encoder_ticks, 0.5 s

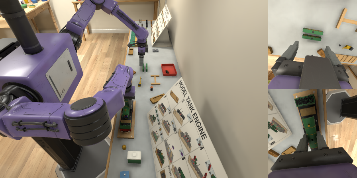R joints 105 14 69 108 -58 -83 22, 382 25 94, 0 0 -100, -100 -2 0, 32. L joints 151 51 -8 99 -37 -58 18, 445 483 78, -1 -1 -100, 1 -100 1, 94. Torso joints 735. Base. Camera 479 -485 701, -8 72 -69, 100 7 -3
3239,2213,2838,3281,1393,1108,2304,32,3769,2629,1952,3179,1625,1393,2257,94,735,0,0,2048

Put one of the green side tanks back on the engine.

3239,2212,2838,3281,1394,1107,2303,21,3708,2635,1968,3161,1601,1440,2250,94,735,0,0,2048
